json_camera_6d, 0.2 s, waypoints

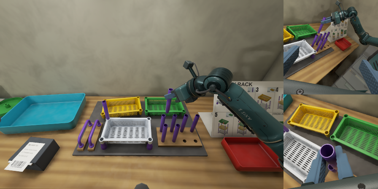R 121 4 524, -47 21 86, 77 -38 51, 19. L -273 67 197, 83 -9 55, 55 29 -78, 110. Base. Head 0 36. Camera 1352, 0 -81 -59
{"right": {"position": [0.121, 0.004, 0.524], "rotation": [-0.434, -0.901, -0.017, 0.769, -0.380, 0.514], "gripper": 0.019}, "left": {"position": [-0.273, 0.067, 0.197], "rotation": [0.094, -0.952, -0.291, 0.549, 0.294, -0.782], "gripper": 0.110}, "base": [0.000, 0.000, 0.000], "head": [0.000, 0.631]}

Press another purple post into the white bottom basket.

{"right": {"position": [0.082, -0.011, 0.549], "rotation": [-0.434, -0.901, -0.019, 0.768, -0.381, 0.514], "gripper": 0.010}, "left": {"position": [-0.273, 0.067, 0.197], "rotation": [0.093, -0.952, -0.292, 0.549, 0.294, -0.783], "gripper": 0.110}, "base": [0.000, 0.000, 0.000], "head": [0.001, 0.631]}
